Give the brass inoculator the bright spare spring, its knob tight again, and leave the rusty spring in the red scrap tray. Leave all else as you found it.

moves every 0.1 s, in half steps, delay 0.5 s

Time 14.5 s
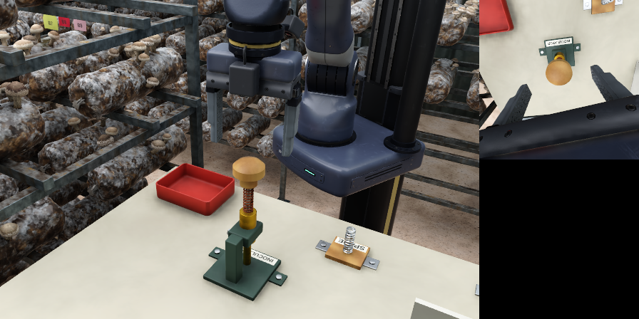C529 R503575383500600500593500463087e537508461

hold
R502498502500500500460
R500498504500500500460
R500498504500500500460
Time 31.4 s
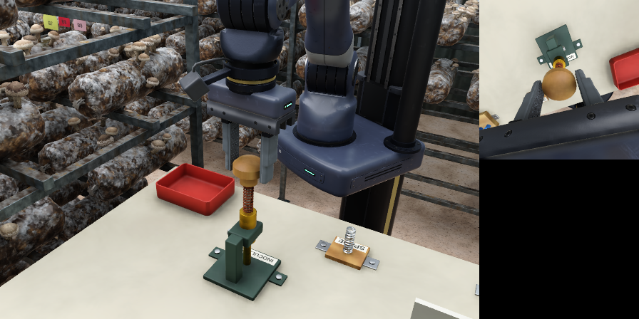C529 R503584383501600500422501563053e536509459

R500498504498610500500
R500498504500608500500
R500498502500608500500
R500498502498610500500
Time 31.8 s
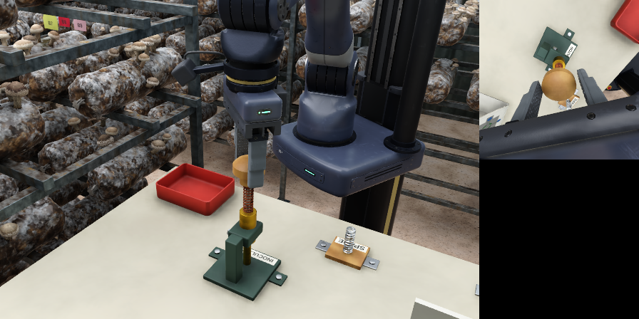C529 R503584383500600500484500599055e536509459

R500498504498608500500
R500498504500608500500
R500498502500608500500
R500498502500610500500
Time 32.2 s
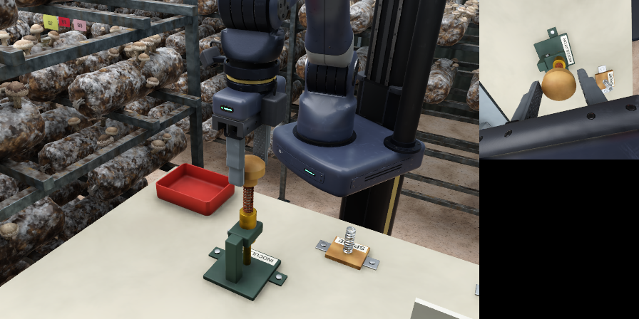C529 R503584383500600500562500579055e537509459

R500498502498610500500
R500500502498610502500
R500498504500610500500
R500498504500608500500
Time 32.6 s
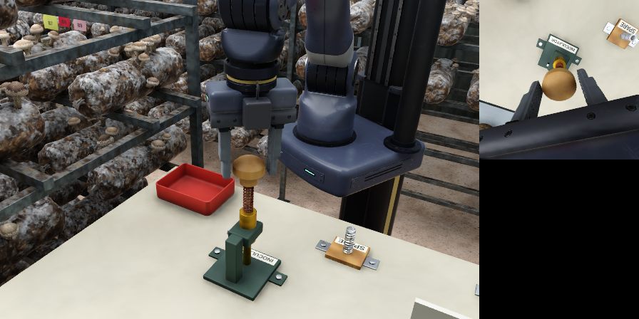C529 R503584383500600500600500508055e537509459

R500498504498608500500
R500498502498610500500
R500498502498610500500
R500498502500610500500
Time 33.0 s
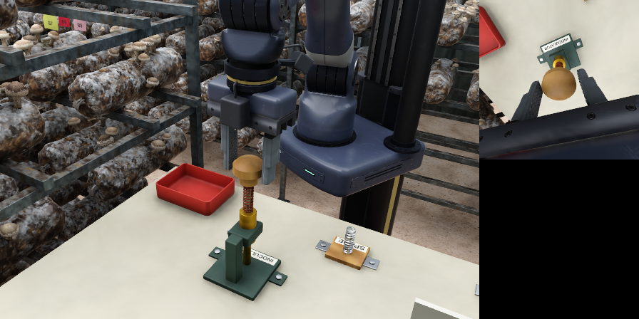C529 R503584383500600500573500432055e537509459

R500498504500608500500
R500498504498610502500
R500498502498608502500
R500498502498610500500
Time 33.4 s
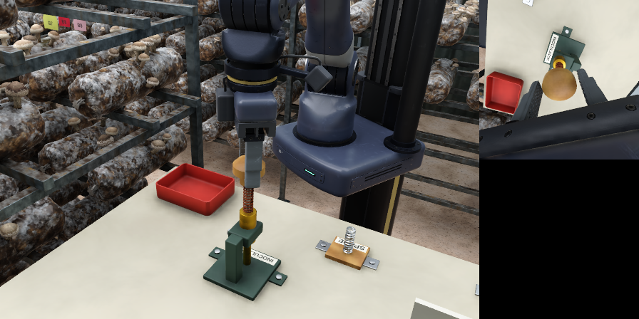C529 R503584383500600500500500400055e537509459

R500500502498610500500
R500498504500600500460
R502498504500566500460
R500498502500522500460
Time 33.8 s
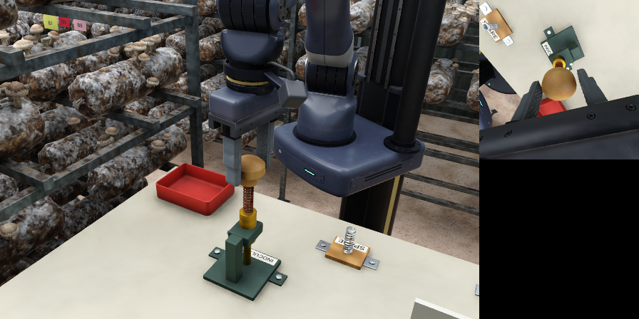C529 R503584383500600500427500432055e537509459

R500498502500462500490
R500498502500414500490
R500498502500394500490
R500496502500388500500
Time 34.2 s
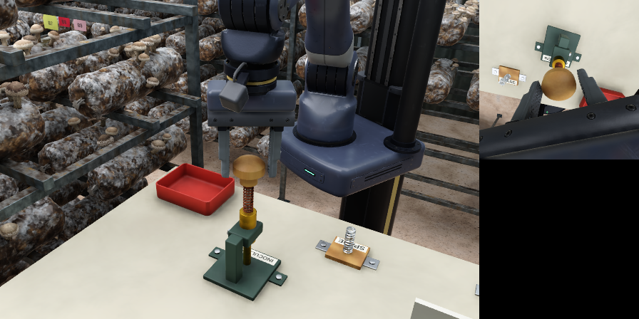C529 R503584383500600500400500506052e537509459

R500496502500388500500
R500496502502390500500
R500496502502390500500
R500496502502388500500
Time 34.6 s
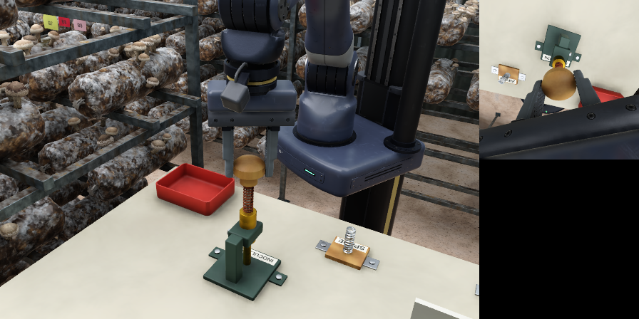C529 R503584383500600500401500486045e537509459

R500496504502390500500
R500496504502390500500
R500496504502388500500
R500496504504390500500
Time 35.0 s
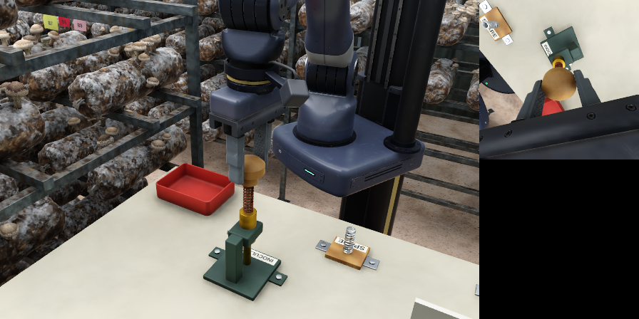C529 R503584383500600500444500417045e537509459

R500494504504390500500
R500494504502392502500
R500494504502388502500
R500494504502388502500
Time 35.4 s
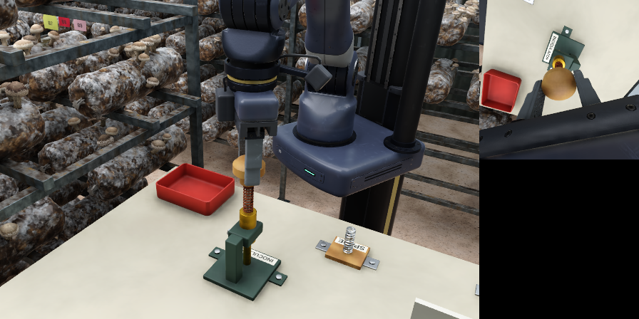C529 R503584383500600499525499403045e537509460

R500494504502390502500
R500494504502388502500
R500494504502390502500
R500494504500390502500
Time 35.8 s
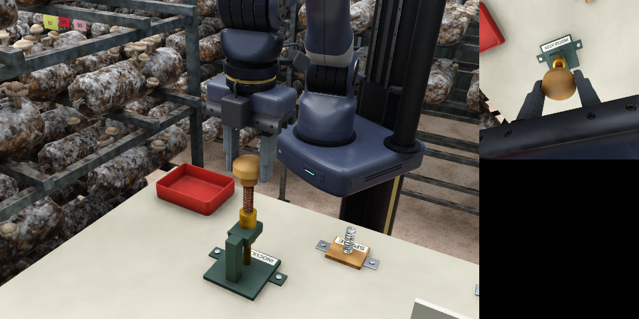C529 R503584383500600499588499452045e537509460

R500494504500390500500
R500494504500390500500
R500492504500388500500
R500492504502388500500
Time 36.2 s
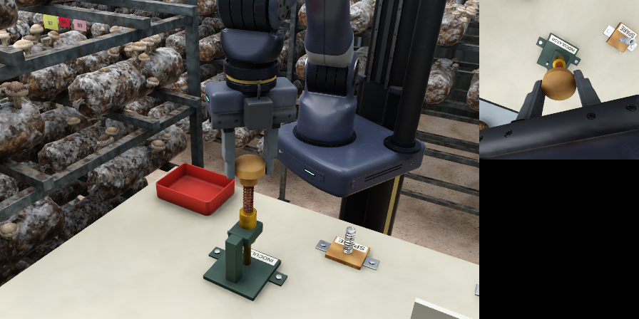C529 R503584383501600500594500534045e537509459

R500492504502390500500
R500492504502390500500
R500492502500390500500
R500492502500396500500
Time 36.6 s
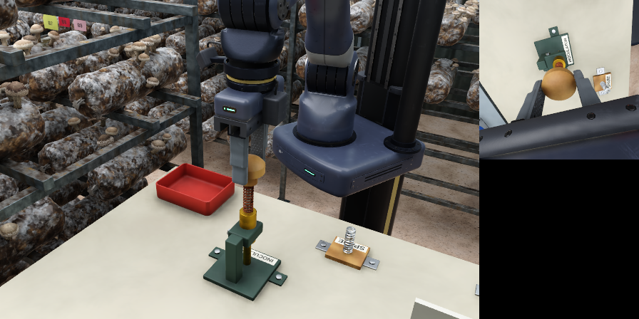C529 R503584383501600500538500592045e537509460

R500492502502436502500
R500492502500478502500
R500492502500496500500
hold
